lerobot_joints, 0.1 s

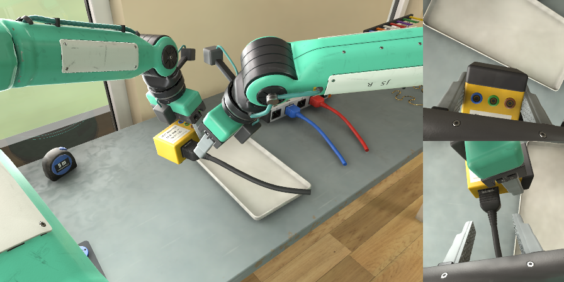R joints 104 -5 -96 86 -100 61 -135, 559 255 1040, 36 39 -85, 78 -62 5, 52. L joints -55 133 43 95 121 -52 -8, 657 302 990, 20 -27 -94, -62 -78 9, 65. Torso joints 600. Camera 71 246 1416, 79 2 -61, 1 -100 -2
{"right_j1.pos": 103.9, "right_j2.pos": -4.9, "right_j3.pos": -95.9, "right_j4.pos": 86.1, "right_j5.pos": -100.0, "right_j6.pos": 61.5, "right_j7.pos": -135.1, "right_grip.pos": 47, "left_j1.pos": -54.9, "left_j2.pos": 132.8, "left_j3.pos": 42.9, "left_j4.pos": 94.7, "left_j5.pos": 120.8, "left_j6.pos": -51.8, "left_j7.pos": -8.1, "left_grip.pos": 59, "t1.pos": 599.5}

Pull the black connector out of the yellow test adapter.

{"right_j1.pos": 103.4, "right_j2.pos": -6.0, "right_j3.pos": -96.1, "right_j4.pos": 84.2, "right_j5.pos": -99.9, "right_j6.pos": 61.2, "right_j7.pos": -136.0, "right_grip.pos": 40, "left_j1.pos": -55.1, "left_j2.pos": 132.8, "left_j3.pos": 43.2, "left_j4.pos": 94.3, "left_j5.pos": 121.4, "left_j6.pos": -52.4, "left_j7.pos": -8.6, "left_grip.pos": 50, "t1.pos": 599.6}
